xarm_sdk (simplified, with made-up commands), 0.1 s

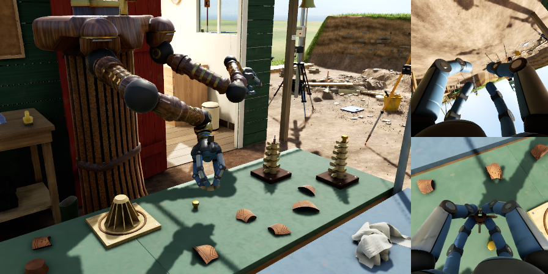R 595 -287 148, 39 -57 -73, -88 -1 -47, 25, tips 0 -19 178, 21 0 178, 1 26 179, -23 0 178. L 430 851 305, 38 66 -64, -92 34 -20, 48, tips 0 34 179, 34 0 179, 0 -34 179, -34 0 179. Base. Camera 1078 -1436 769, -38 87 -33, 92 40 0
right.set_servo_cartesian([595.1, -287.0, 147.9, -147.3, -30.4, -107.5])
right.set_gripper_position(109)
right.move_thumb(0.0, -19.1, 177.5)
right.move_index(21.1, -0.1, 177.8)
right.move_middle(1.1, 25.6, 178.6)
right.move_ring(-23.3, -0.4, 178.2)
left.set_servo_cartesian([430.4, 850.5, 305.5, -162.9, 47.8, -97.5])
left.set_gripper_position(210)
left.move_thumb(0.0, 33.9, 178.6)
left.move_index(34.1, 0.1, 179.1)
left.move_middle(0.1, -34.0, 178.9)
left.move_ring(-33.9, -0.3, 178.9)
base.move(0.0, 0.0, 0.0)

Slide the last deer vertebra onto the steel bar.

right.set_servo_cartesian([611.9, -230.0, 160.5, -146.4, -31.3, -104.5])
right.set_gripper_position(43)
right.move_thumb(0.0, -16.6, 176.2)
right.move_index(13.7, 1.0, 174.4)
right.move_middle(1.0, 13.6, 173.6)
right.move_ring(-17.1, 3.2, 175.6)
left.set_servo_cartesian([430.4, 850.6, 305.4, -162.8, 47.7, -97.5])
left.set_gripper_position(212)
left.move_thumb(0.0, 34.0, 178.6)
left.move_index(34.3, 0.1, 178.9)
left.move_middle(0.0, -34.5, 179.1)
left.move_ring(-33.3, -0.3, 178.9)
